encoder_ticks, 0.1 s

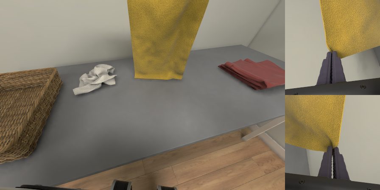R joints 138 37 -96 89 -101 65 -37, 620 -156 1249, 92 14 -36, 37 0 93, 4. L joints 132 29 -87 86 -108 72 -33, 619 101 1250, 92 -14 -36, -37 0 -93, 2. Torso joints 199. Base. Head 6 46. Camera 150 8 1170, 69 7 -72, 10 -100 0
3622,2472,950,3058,897,2784,1627,4,3548,2381,1060,3027,814,2869,1675,2,199,0,0,2048,2112,2569

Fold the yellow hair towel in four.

3635,2490,959,3098,931,2830,1635,7,3559,2396,1069,3069,849,2917,1696,0,199,0,0,2048,2112,2569
